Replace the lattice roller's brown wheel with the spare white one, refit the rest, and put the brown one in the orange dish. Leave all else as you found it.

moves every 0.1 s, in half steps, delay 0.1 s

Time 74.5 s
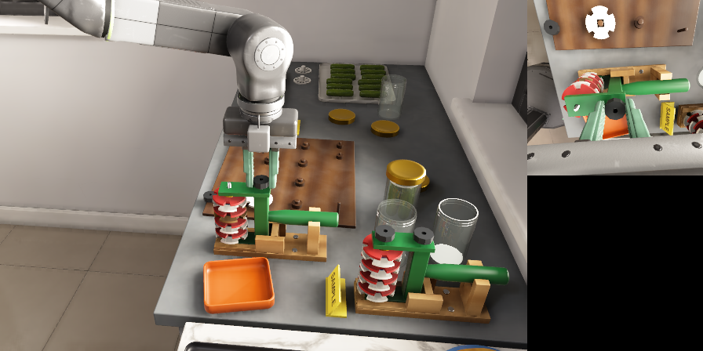C534 R502613418500600500600500509026e418518400

R497498500500390500500
R496498499500388500500
R497498498502388501500
R497498500502388501500
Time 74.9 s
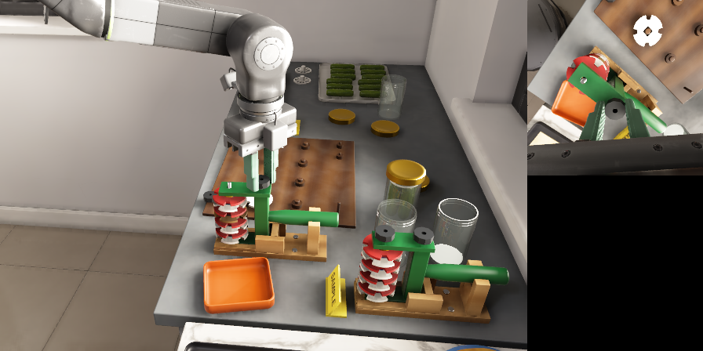C534 R501613418500600500560500580026e418518400

R497498500500390500500
R497498500500390500500
R497498500502388501500
R498498499502388501500
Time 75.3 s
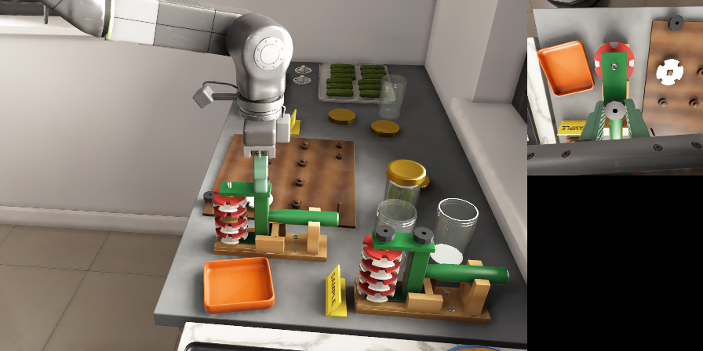C534 R501613418500600500481500598026e418518400

R497498500502390501500
R497498500502390501500
R497498500502388501500
R496498499502388501500
